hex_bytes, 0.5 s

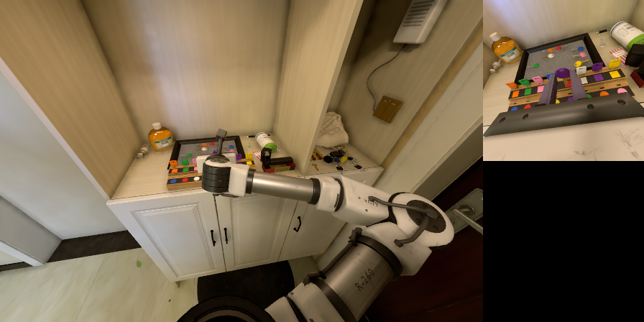R -87 336 460, -15 41 90, 99 1 17, 25. Base. Head -12 38. Camera 457, 0 62 79, 100 0 0

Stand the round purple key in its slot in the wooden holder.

6EA804881800800800FFF800800800800800
